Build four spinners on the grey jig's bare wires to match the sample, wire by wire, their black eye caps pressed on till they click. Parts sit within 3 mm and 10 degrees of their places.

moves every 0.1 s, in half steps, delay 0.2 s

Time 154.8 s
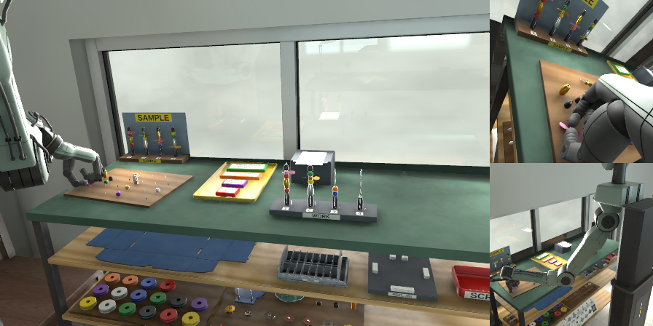C519 R369615550504600503586495550000t522543629i525565631m508552589r487548579e379564452

Rt500503499i500497499m500500496r500500497
Rr500501497
hold
hold
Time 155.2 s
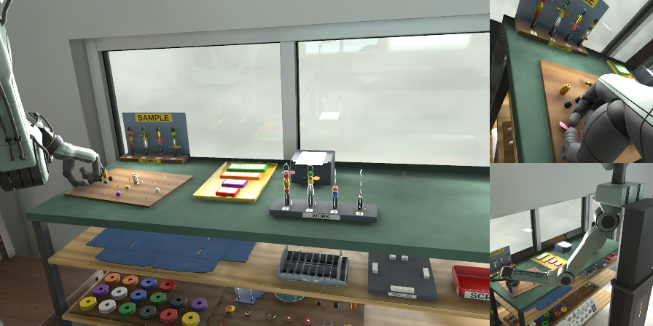C519 R369615550504600503586495550000t522543629i525565631m508552583r487549574e379564452

R500482500
R501462499
R512446495
R526440490499498501500
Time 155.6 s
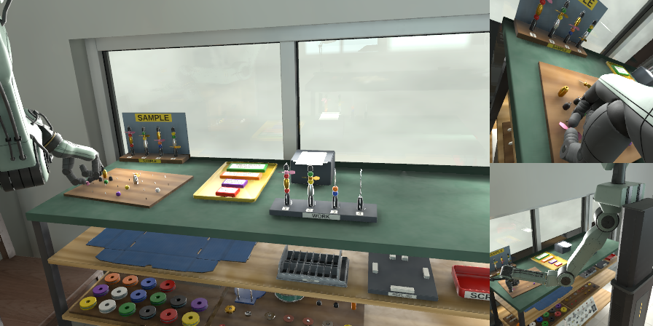C519 R369611550504600503586495550000t522543629i525565631m508552583r487549573e379564452

R552448480499492501500
R578460470500490500500
R594472464500488500500
R598480463499488499500
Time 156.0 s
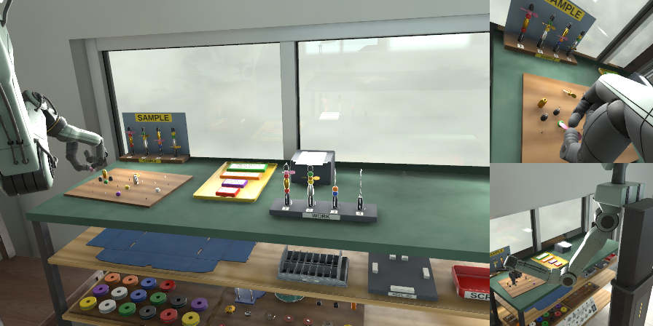C519 R380599546503600504584495554000t522543629i525565631m508552583r487549573e384567446

R600484464499488499500t500504499m500501499
R598486466500488500500t500504498m500501498r500501499
R598486463501488499500
R598484463500488497500
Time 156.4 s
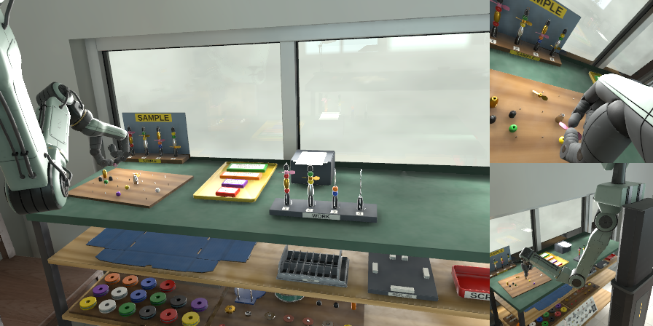C519 R402595538503600503578496562000t522544629i525565631m508553582r487550573e395573436

R598484463499488499500m500500499r500500499
R597484464500490500500
R597484464501490499500
R598484463500488497500
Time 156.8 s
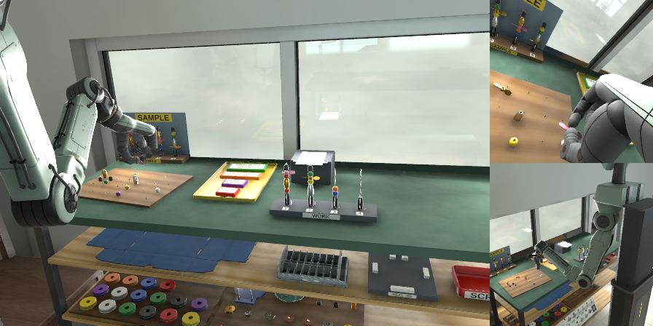C519 R424592530502600504572496569000t522544629i525565631m508553580r487550571e401575427

R598484463499488499500
R597484464500488500500
R597484464501488499500
R598484463500490497500
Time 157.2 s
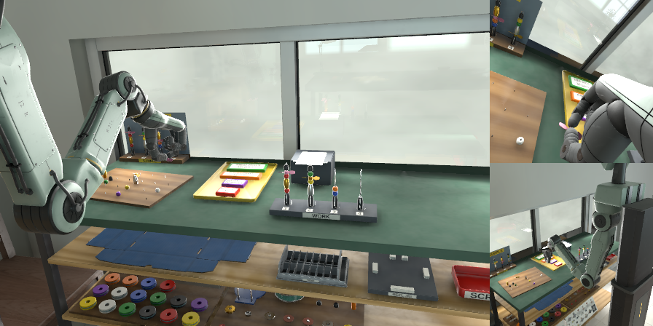C519 R446588521502600504565496576000t522544629i525566631m508553580r487550571e406576423

R597484464499490499500
R597484464500488500500
R598484463500488500500
R598484463499488499500
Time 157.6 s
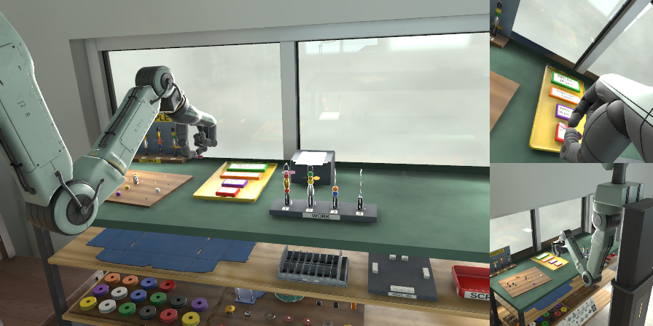C519 R468584513502600505557495582000t522544629i525566631m508553580r487550571e413575423

R598484463500490497500
R597484464500490497500
R597484464499488499500
R598484463500488500500
